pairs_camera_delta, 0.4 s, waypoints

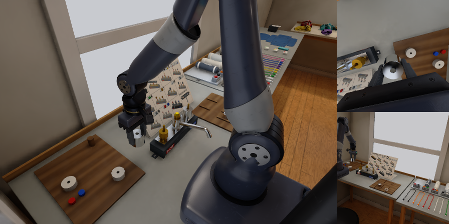R -111 90 663, -4 80 60, -59 47 -66, 49. Base. Camera 655, 3 -79 -61

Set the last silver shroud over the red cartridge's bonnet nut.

position x=+87 y=-67 z=+71 rotation rx=+0.3 ry=+0.2 rz=-0.2 grip=-10 | base forward=+0 left=+0 turn_left=+0.0
